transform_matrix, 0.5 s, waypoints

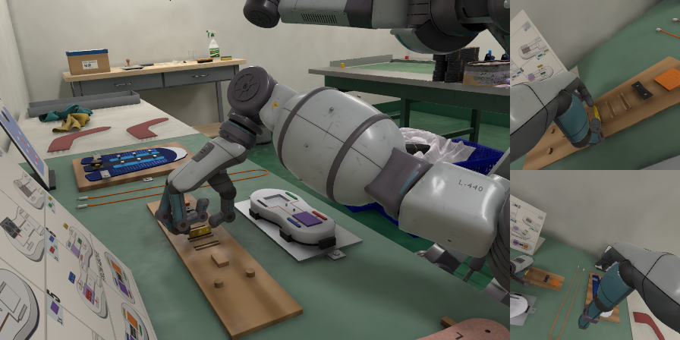R 654 -171 439, 0 0 -100, 100 0 0, 119, tips 21 -14 152, 30 130 154, 6 130 155. L 745 107 23, 2 1 -100, -98 -22 -2, 18, tips 24 -31 133, 25 -84 135, 9 -55 89. Camera 795 776 351, -21 -92 -32, -97 24 -7
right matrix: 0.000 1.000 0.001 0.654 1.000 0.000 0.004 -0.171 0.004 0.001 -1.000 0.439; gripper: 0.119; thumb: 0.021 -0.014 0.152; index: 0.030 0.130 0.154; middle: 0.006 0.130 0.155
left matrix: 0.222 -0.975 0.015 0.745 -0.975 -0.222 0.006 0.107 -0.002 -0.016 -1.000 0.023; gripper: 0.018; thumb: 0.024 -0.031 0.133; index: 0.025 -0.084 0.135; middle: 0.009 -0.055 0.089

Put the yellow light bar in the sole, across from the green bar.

left matrix: -0.100 -0.995 0.022 0.727 -0.995 0.100 0.007 0.099 -0.009 -0.022 -1.000 0.050; gripper: 0.003; thumb: 0.024 -0.038 0.132; index: 0.026 -0.076 0.133; middle: 0.009 -0.055 0.084
